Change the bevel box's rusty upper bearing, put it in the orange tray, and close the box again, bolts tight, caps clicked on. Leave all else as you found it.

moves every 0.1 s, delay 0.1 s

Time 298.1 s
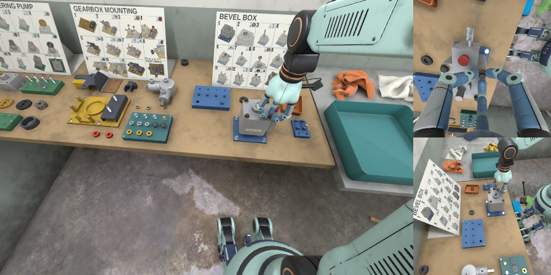C558 R551603334500600500457500410016t500484647i513508646m486508646e551506254

Rt500505500i496498500m503498500
R500500500500502500500
R499500500500508500500t500505500i496497500m504498500
R499500500500528500500t500500499i500499500m504498501
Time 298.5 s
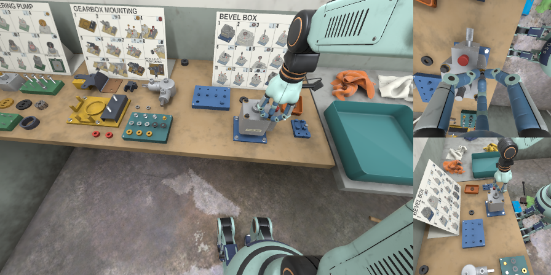C558 R551603334500600500453500412010t500487647i511507647m488507646e551506254

R500500500500548500500t500500499m504498500
R500501500500557500500t500505498i494498497m503498498
R500501500500559500500t500511496i488495494m508494494
R500500499500559500500t500515493i482492490m513491490
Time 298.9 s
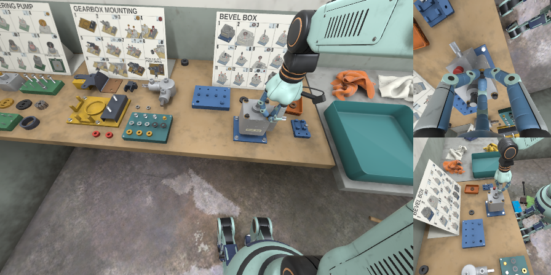C558 R551603335500600500404500471008t500488647i511506647m490506647e551506254

R500500499500560500500i482491489m515490489
R499500500500559500500t500514493
R499500500500560500500i484490490
R500500500500560500500
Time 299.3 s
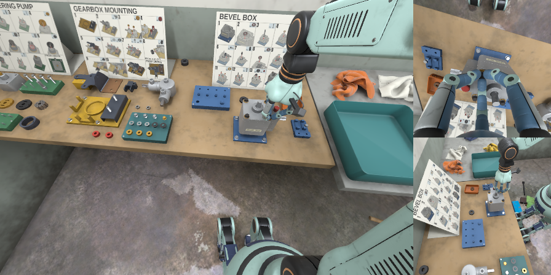C558 R551603334500600500418500557006t500489647i509506646m490506646e551506254

R500500500500560501500
R500500500500560501500
R500500500500560500500
R500500500500560500500
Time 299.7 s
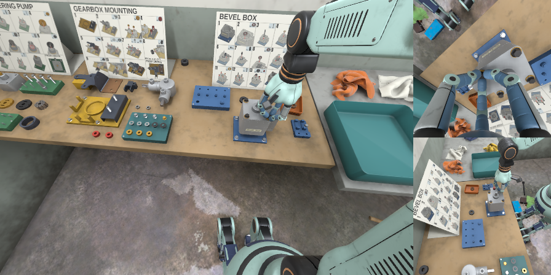C558 R551603334500600500493500600006t500489647i509506646m490506646e551506254

R500500500500559500500
R500500500500559500500
R500500500500560500500
R500500500500559500500
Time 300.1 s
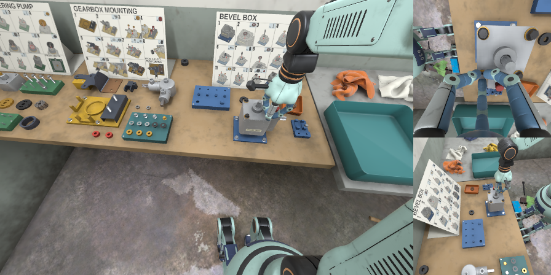C558 R551603334500600500573500568006t500489647i510506647m490506646e551507254

R500500500500560500500
R500500500501560500500
R500500499501560500500
R500500499500559500500
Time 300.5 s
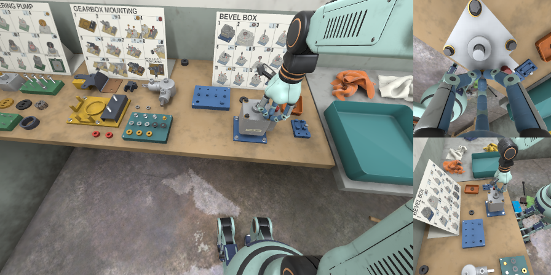C558 R551604335500600500600500496006t500489647i510506647m490506646e551506254

R500500500500559500500
R500500500500560500500
R500500499500555500500
R500500499500535500500
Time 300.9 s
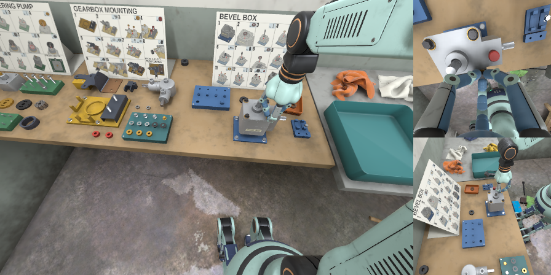C558 R551604334500600500552500415006t500489647i510506647m490506646e551506254

R500500499500512500500
hold
hold
R500499500500498500500t500507497i492495496m508495496
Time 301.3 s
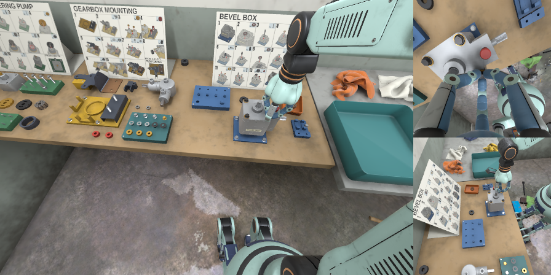C558 R551604334500600500543500410006t500489647i510506647m490506646e551506254

R500498500500492500500t500500499i499500500m501500500
R500497499500472500500t500498500i502501500m498501500
R499497499499452500500t500496499i503502499m497502499
R499498500499442500500
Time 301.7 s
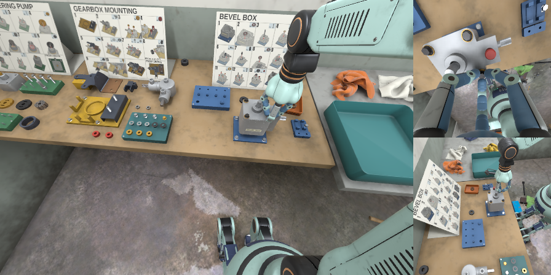C558 R551603334500600500574500433012t500486647i512507647m488507646e551506254

R500500501500440500500t500499500m499500500
R500501500500441500500i501500500
R500500500500440500500t500499500m500500501
R500500500500441500500
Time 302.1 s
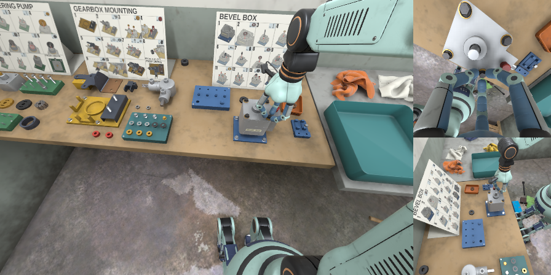C558 R551603334500600500599500516014t500484647i513508646m487507646e551506254

R501500500500441500500
R500500500500441500500
R500500500500440500500m499500500
R500500500500440500500
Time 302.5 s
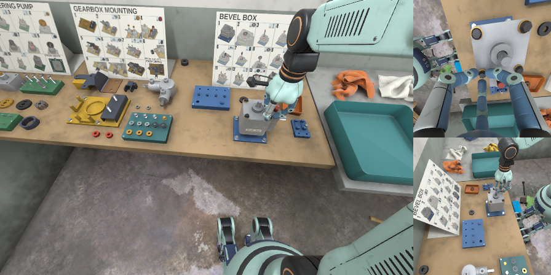C558 R551603334500600500549500587015t500483646i513508646m487508647e551506254

R500500500500441500500
R500500500499441500500
R500500500499441500500
R500500500500440500500
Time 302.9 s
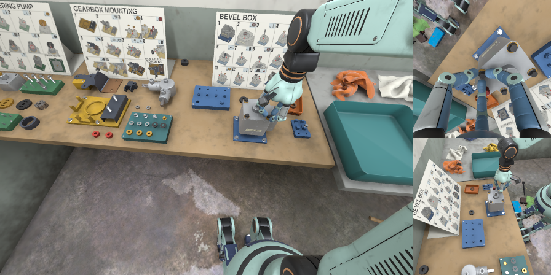C558 R551603334500600500463500593016t500483646i513508646m486508647e551506254

R500500500500441500500
R500500500500441500500
R500500501500440500500
R500500500500440500500
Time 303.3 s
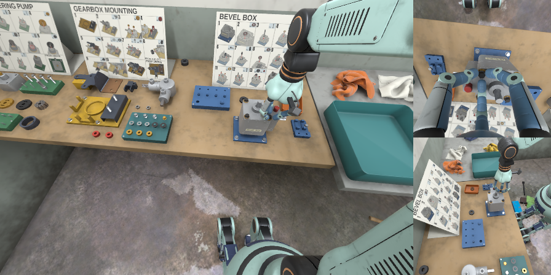C558 R551603334500600500405500530016t500483646i513508646m486508647e551506254

R500500500500440500500
R500500500500441500500
R500500500500441500500
R500502500500441500500
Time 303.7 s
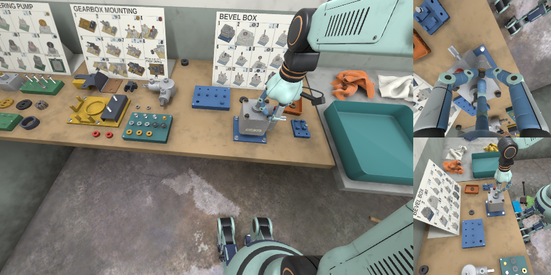C558 R551603334500600500411500454016t500483646i513508646m486507647e551506254

R500503500501444500500
R500502500501465500500
hold
hold
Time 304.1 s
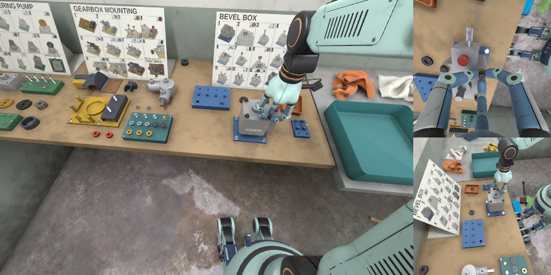C558 R551603334500600500457500410016t500483646i513508646m486507647e551506254

hold
R500500500500502500500t500505500i496498500m505498500
R500500500500508500500
R500500500500527500500t500505500i496498500
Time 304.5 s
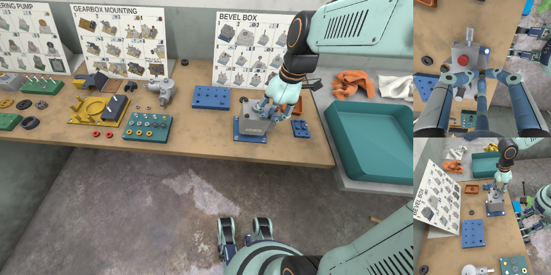C558 R551603334500600500452500412010t500487647i511507647m489506647e551506254

R500501500500548500500t500501500i500499500m501500500
R500501500500558500500t500505497i493496496m507495496
R500501500499559500500t500510495i487493492m512492492
R500500500500560500500t500513493i483492489m516489489
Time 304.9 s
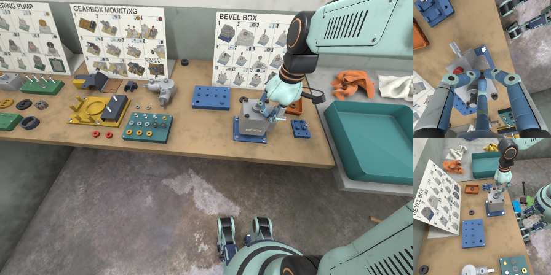C558 R551604334500600500404500472007t500488646i510505646m490506646e551507254

R500500500500560500500i484492490
R500500500500559500500
R500499500500558500500
R500499500500559500500
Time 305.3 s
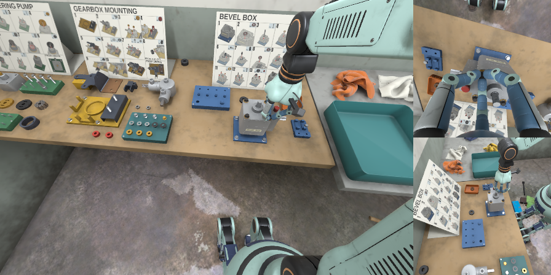C558 R551604334501600500418501557006t500488646i510505646m490506646e551507254

R500500500500560501500
R500500500500559501500
R500499499500560500500
R500500500500560500500
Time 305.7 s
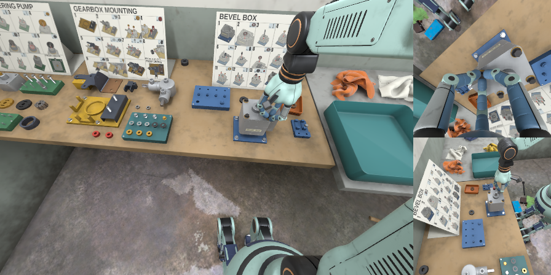C558 R551604334500600500494500600006t500489646i510506646m490506646e551507254

R499500500500559500500
R499499500500559500500
R500499500500559500500
R500500500500559500500
